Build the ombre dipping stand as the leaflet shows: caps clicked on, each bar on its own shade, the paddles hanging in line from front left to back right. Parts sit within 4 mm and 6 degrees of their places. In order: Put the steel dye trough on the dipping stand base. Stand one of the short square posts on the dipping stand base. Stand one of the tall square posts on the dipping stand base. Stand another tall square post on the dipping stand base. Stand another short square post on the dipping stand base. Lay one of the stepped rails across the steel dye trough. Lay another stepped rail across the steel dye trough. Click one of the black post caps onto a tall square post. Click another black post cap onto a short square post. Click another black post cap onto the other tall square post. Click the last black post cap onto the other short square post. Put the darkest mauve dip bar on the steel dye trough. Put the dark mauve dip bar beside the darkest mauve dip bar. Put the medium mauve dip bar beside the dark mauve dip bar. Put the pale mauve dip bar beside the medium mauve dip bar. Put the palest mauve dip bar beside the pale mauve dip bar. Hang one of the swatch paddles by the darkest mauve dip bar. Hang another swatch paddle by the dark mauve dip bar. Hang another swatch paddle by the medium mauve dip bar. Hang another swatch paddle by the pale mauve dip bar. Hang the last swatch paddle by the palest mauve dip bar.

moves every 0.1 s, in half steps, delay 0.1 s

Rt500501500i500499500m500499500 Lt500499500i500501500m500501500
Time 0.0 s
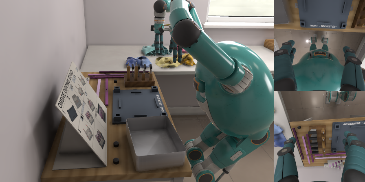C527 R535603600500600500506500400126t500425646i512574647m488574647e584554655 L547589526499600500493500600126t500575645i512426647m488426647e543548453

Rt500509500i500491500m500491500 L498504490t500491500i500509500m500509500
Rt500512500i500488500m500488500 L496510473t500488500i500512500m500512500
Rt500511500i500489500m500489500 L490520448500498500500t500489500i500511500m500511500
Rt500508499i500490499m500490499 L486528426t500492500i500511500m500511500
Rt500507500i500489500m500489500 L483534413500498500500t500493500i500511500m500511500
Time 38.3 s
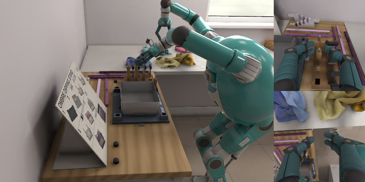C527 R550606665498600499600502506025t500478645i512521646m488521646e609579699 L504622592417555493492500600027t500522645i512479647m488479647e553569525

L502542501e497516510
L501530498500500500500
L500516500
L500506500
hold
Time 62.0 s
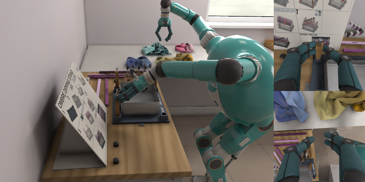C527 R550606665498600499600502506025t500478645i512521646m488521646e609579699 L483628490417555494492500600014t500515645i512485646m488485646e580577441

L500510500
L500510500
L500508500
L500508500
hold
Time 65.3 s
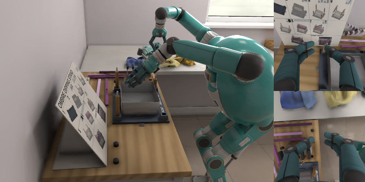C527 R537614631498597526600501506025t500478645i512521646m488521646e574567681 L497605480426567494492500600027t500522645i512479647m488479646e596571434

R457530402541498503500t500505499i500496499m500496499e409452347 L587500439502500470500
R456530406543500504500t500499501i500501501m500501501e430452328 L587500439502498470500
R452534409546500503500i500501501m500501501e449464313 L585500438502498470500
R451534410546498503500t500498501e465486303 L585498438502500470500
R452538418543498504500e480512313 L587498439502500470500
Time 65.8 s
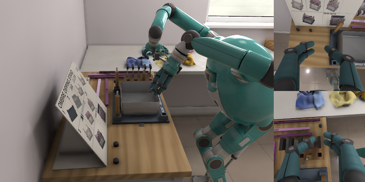C527 R524622606497578562600500505022t500480645i512519647m488519646e551556637 L522606464447585496492500600027t500522645i512479647m488479646e614574428

R456542431538498504500e489538340 L587500439501500471500
R472540454525498504500e491544397 L585498438501498471500
R488536478511498501500 L585498438502498470500
R496522494 L586500440502500470500
L584500439502500470500
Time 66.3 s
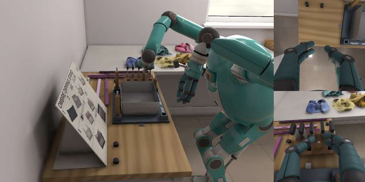C527 R515632591495557582600501506023t500480646i512520647m488520647e548564602 L547606447472596498492499600027t500522645i512479647m488479646e627580426

L582500440501498471500
L574502446500498473500
L557502459499500479500e525496504
L536500473500500487500e520486505
L518500487
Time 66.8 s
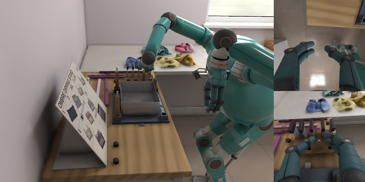C527 R515633591494557582600501506023t500480646i512520647m488520647e547564602 L568606432496600500492499600027t500522645i512479647m488479646e636582426

L504500496499500497500
L500500500
hold
R500502500
R500512500
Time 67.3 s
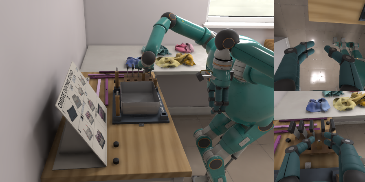C527 R515633591494557582600501506023t500480646i512520647m488520647e547564602 L571606431499600500492500600027t500522645i512479647m488479646e638581426

R498526499
R498540499
R498546499
R500540500
R500528500
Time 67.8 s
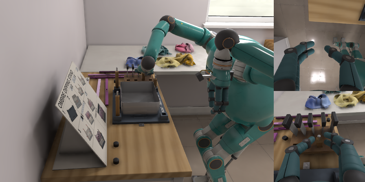C527 R514640591494557582600501506023t500480646i512520647m488520647e546569600 L571606431499600500492500600027t500522645i512479647m488479646e638581426

R500514500
hold
R500500500
Rt500505500i500495500m500495500
Ri500494500m500494500
Rt500505500i500494500m500494500
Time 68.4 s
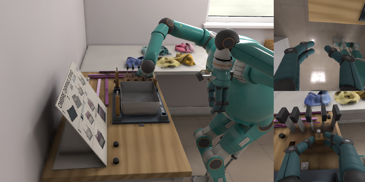C527 R514644591494557582600501506022t500480646i512519647m488519647e545572600 L571606431499600500492500600027t500522645i512479647m488479646e638581426

Rt500501499i500498499m500499499
Rt500505498i500497498m500497498
Rt500509496i500494497m500494497
Rt500511495i500492497m500492497
hold
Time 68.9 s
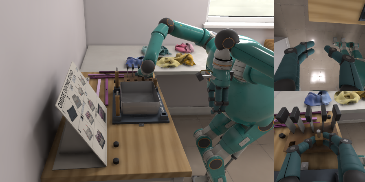C527 R514644591494557582600501506014t500484645i512515646m488515646e545572600 L571606431499600500492500600027t500522645i512479647m488479646e638581426

Rt500510496
Rt500509497
hold
R500498500
R500484500
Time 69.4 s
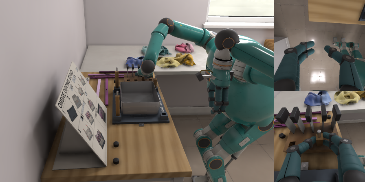C527 R514644591494557582600501506013t500485645i512515646m488515646e545572600 L571606431499600500492500600027t500522645i512479647m488479646e638581426

R500464500
R501438498
R502418496500498500500
R506412479499490502500
R511420456497480501500
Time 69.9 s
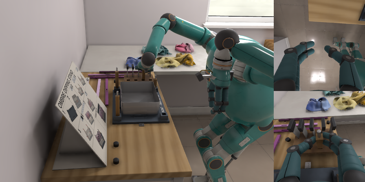C527 R515631591494557582600501507013t500485645i512515646m488515646e547564602 L571606431499600500492500600027t500522645i512479647m488479646e638581426

R518450429498468499500e531464464
R524480412501458498500e532478446
R527494402500454500500e532486442
R526498399500454500500
R527502402500454500500
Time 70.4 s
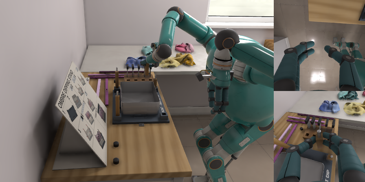C527 R519619571468558575592502538013t500485645i512515646m488515646e556555592 L571606431499600500492500600027t500522645i512479647m488479646e638581426

R526502403498454499500
R525500403498454499500
R525500403500454500500
R525500403500452500500
R525500403500452500500
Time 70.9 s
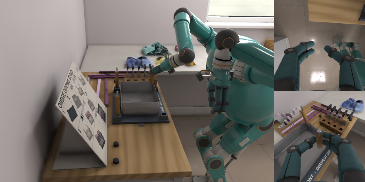C527 R526620543439558554567501574013t500485645i512515646m488515646e564555579 L571606431499600500492500600027t500522645i512479647m488479646e638581426

R526500403500454500500
R525500405500454500500
R524502404498452499500e507514481
R524502404498454499500e495528484
R523508406499454502500e494534481
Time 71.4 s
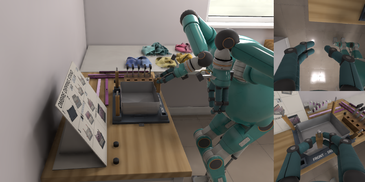C527 R533619515421557523528501596013t500485645i512515646m488515646e570557570 L571606431499600500492500600027t500522645i512479647m488479646e638581426

R521520410499456502500e494538481
R515544434499468502500e488552480
R511564461499480502500
R505560482499488502500
R501540494
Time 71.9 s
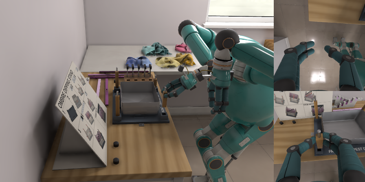C527 R537629494417556495495501600013t500485645i512515646m488515646e568569564 L571606431499600500492500600027t500522645i512479647m488479646e638581426

R500522500
hold
hold
hold
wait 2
R502504501500504500500
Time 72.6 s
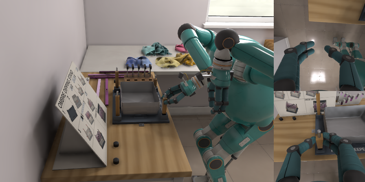C527 R537634494417556494493501600013t500485645i512515646m488515646e567572563 L571606431499600500492500600027t500522645i512479647m488479646e638581426

R504508502503506499500
R502510501
R500510500
R500512500
R500512500
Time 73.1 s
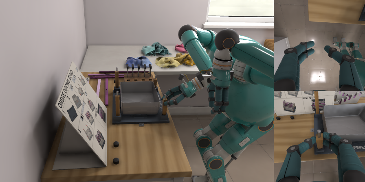C527 R538636494417556497496500600013t500485645i512515646m488515646e568573562 L571606431499600500492500600027t500522645i512479647m488479646e638581426

R500512500
R500512500
R500510500
R500510500
R500512500
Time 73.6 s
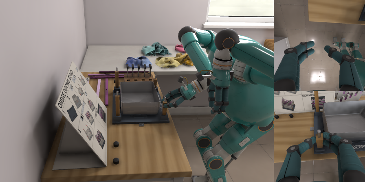C527 R538639494417556496496500600013t500485645i512515646m488515646e568575561 L571606431499600500492500600027t500522645i512479647m488479646e638581426

R500512500
R500510500
R500510500
hold
hold
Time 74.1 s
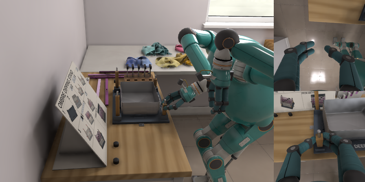C527 R538642494417556496495500600013t500485645i512515646m488515646e568577561 L571606431499600500492500600027t500522645i512479647m488479646e638581426

Rt500507497i500494498m500494498
Rt500502499i500498499m500498499
Rt500499500i500501500m500501500
Rt500498500i500502500m500502500
Rt500497500i500503500m500503500
Rt500496500i500504500m500504500
hold
Rt500497500i500503500
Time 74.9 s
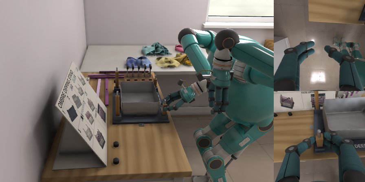C527 R538643494417556496496500600021t500480645i512519646m488519646e568577561 L571606431499600500492500600027t500522645i512479647m488479646e638581426

R500496500
R500480500m500501500
R500458500
R500432500
R500418500
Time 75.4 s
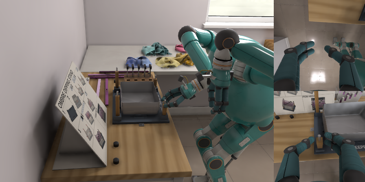C527 R538636494417556496495500600026t500478645i512521646m488521646e568575562 L571606431499600500492500600027t500522645i512479647m488479646e638581426

R500428500
R500450500
R501474498
Rt500499500
hold
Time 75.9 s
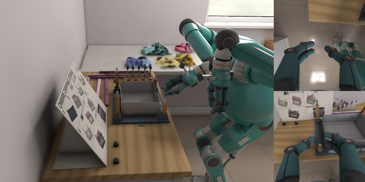C527 R538622494417556496495500600026t500478645i512521646m488521646e569566565 L571606431499600500492500600027t500522645i512479647m488479646e638581426

hold
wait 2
B504503500
B512509500
B520516500
R493504496 B527522500
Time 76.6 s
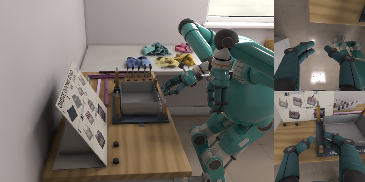C527 R535622492417556496495500600027t500477645i512521646m488521646e567566563 L568606429499600500492500600027t500522645i512479647m488479646e636581425

B533527500
B538530500
B542533500
B543534500
B543534500
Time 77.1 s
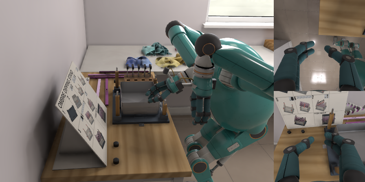C527 R516622474417556496495500600027t500477645i512521646m488521646e549566547 L549606411499600500492500600027t500522645i512479647m488479646e618581408

B541532500
B538530500
B533526500
B527522500
B519516500
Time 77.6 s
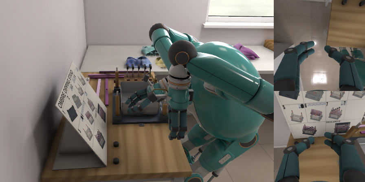C527 R496622456417556496495500600027t500477645i512521646m488521646e528566528 L528607393499600500492500600027t500522645i512479647m488479646e597581390

B512509500
hold
hold
hold
hold
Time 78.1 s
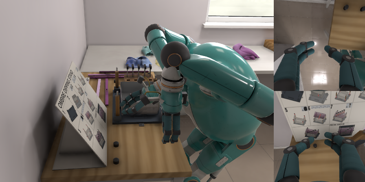C527 R492622453417556496495500600027t500477645i512521646m488521646e523566523 L525606390499600500492500600027t500522645i512479647m488479646e592581385

hold
hold
hold
R501498503
R498494517494504495500
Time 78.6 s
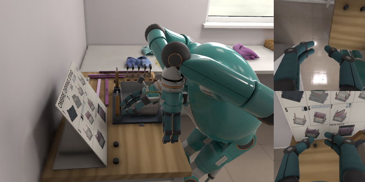C527 R492622453417556496495500600027t500477645i512521646m488521646e523566523 L525606389499600500492500600027t500522645i512479647m488479646e592581385

R494486538488510489500
R488476563479516483500
R484470586473522478500
R479472599471528474500
R475476604471530472500
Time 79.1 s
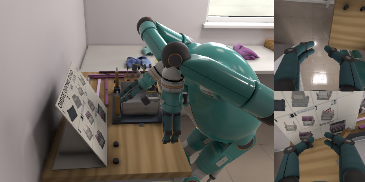C527 R489617469426567496511517598027t500477645i512521646m488521646e514561538 L525606389499600500492500600027t500522645i512479647m488479646e592581385

R467486605474532471500
R464496603474534471500
R458508600476534472500e468514612
R453516597480534474500
R450522596482534473500
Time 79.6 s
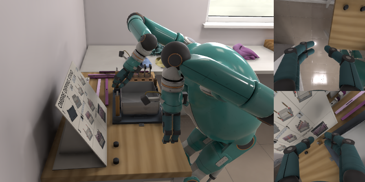C527 R480615497445583497546533582027t500477645i512521646m488521646e501561570 L525606389499600500492500600027t500522645i512479647m488479646e592581385

R446526594482534473500t500499500i500501500m500501500
R442528592486536475500
R442528589488536476500
R439530586489534477500
R434532586491534478500e507524557
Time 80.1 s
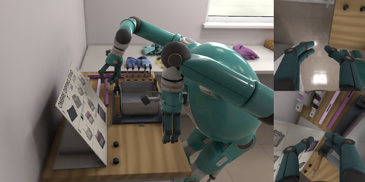C527 R465623523466594498577529557028t500476645i512522647m488522646e498570595 L525606389499600500492500600027t500522645i512479647m488479646e592581385

R432532582493534479500e504524540
R431530579493534479500e500528527
R429530578495534479500
R425530577496532480500
R428528571498530481500
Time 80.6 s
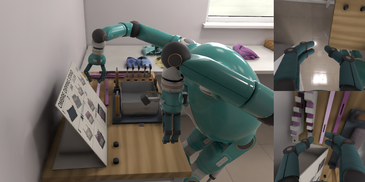C527 R446631545486599498595514527028t500476645i512522647m488522646e499578606 L525606389499600500492500600027t500522645i512479647m488479646e592581385

R434526565499528484500
R451518549499522488500
R468514533502516492500
R483506516502508496500
hold
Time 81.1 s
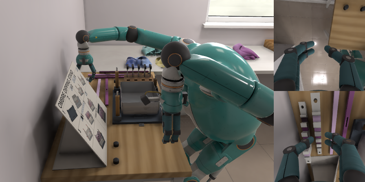C527 R432637559499600499600501506028t500476645i512522647m488522646e496584601 L525606389499600500492500600027t500522645i512479647m488479646e592581385

hold
hold
R498516499
R497536496
R497552496499498502500
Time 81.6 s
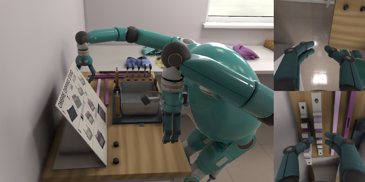C527 R432639559499600499600501506028t500476645i512522647m488522646e495585600 L525606389499600500492500600027t500522645i512479647m488479646e592581385

R499554497
R500548500
R498536499
R500520500
hold
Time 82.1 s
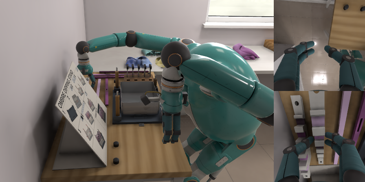C527 R431652559498600499600502507028t500476645i512522647m488522646e495591601 L525606389499600500492500600027t500522645i512479647m488479646e592581385

R500500500
Rt500503500i500496500m500496500
Rt500509500i500495500m500495500
Rt500504500
Rt500504500i500495500m500495500
Rt500501500i500499500m500499500
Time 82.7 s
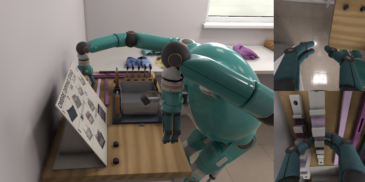C527 R431652559498600499600502507020t500481645i512519647m488519647e495592601 L525606389499600500492500600027t500522645i512479647m488479646e592581385

Rt500508497i500495498m500495498
Rt500515494i500490496m500490496
Rt500519491i500486494m500486494
Rt500518492
Ri500486495m500486495
hold
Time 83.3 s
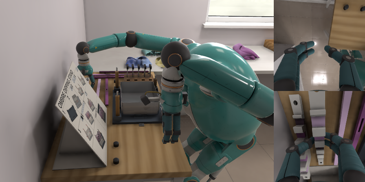C527 R431652559498600499600502507016t500483644i512517646m488517646e495592601 L525606389499600500492500600027t500522645i512479647m488479646e592581385

hold
R500480500
R503460499
R515434501500494500500
R533418505500484500500
R555418510500472500500
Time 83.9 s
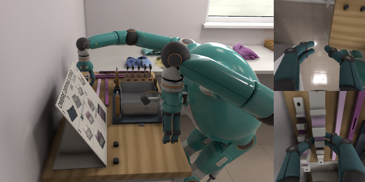C527 R433644558498600499600502509016t500483644i512517646m488517646e495588602 L525606389499600500492500600027t500522645i512479647m488479646e592581385

R575428511500462500500
R584438507500456500500e536460558
R589442498501454498500
R590446481501452498500
R589450466501450498500
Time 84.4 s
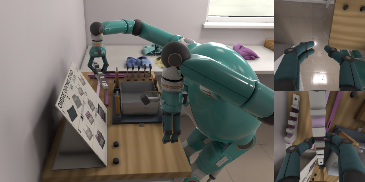C527 R453625560497600499590503543016t500483644i512517646m488517646e504577616 L525606389499600500492500600027t500522645i512479647m488479646e592581385

R585458451501450498500
R582466440499450497500
R578472430499450497500
R572478424500454500500
R566486417500456500500e483478444
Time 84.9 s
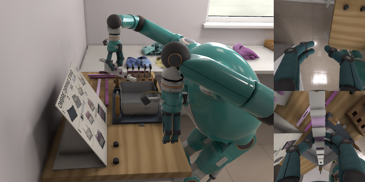C527 R476614546498600498561502580016t500483644i512517646m488517646e505572615 L525606389499600500492500600027t500522645i512479647m488479646e592581385

R562492413499458497500
R555492409499460497500
R549492404498464499500
R545492402500466500500
R541494402500468500500
